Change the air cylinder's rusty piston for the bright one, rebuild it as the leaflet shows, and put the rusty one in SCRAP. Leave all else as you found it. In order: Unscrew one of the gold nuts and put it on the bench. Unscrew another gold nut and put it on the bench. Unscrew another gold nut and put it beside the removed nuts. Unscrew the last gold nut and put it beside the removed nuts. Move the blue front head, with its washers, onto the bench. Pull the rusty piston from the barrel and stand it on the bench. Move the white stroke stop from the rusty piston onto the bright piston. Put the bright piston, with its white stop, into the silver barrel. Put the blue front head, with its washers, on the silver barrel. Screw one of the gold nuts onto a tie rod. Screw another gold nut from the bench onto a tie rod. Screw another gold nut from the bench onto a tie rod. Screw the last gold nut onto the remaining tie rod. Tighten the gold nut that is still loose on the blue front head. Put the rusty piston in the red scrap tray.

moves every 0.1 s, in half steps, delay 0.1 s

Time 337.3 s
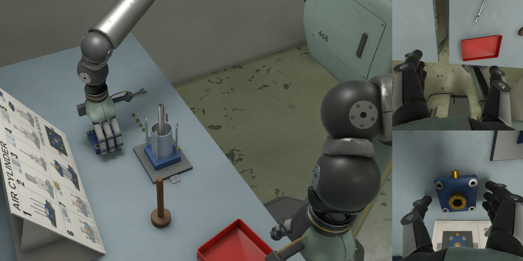C547 R441743475500600500548500412103t500438645i523559646m500559646r477558646e487636524 L547666333500600500452500588126t500576645i523426647m500426647r477426647e618585357

Rt500506499i500496500m500496500r500496500
Rt500498500i500498500m500498500r500498500
Rt500503501i500494500m500494500r500494500
Rt500499500i500499500m500499500r500499500
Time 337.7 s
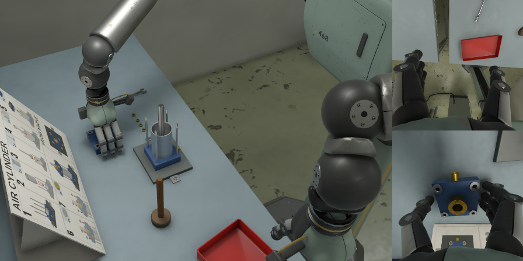C547 R441745475500600500548500412095t500441645i523554646m500554647r477554646e487638524 L548666333500600500452500588126t500576645i523426647m500426647r477426647e618585357

Rt500504499i500497500m500497500r500497500
Rt500505499i500495500m500495500r500495500
Rt500505500
Rt500505500i500495500m500495500r500495500
Rt500505500i500495500m500495500r500495500
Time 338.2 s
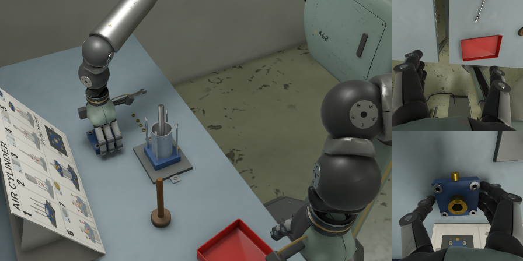C547 R441744475500600500548500412085t500446645i523548646m500548647r477548646e487638524 L548666333500600501452500588126t500576645i523426647m500426647r477426647e618585357

Ri500495500m500495500r500495500
Rt500504500i500495500m500495500r500499500
Rt500505500i500501500m500495500r500501500
Rt500501500i500499500m500499500r500499500
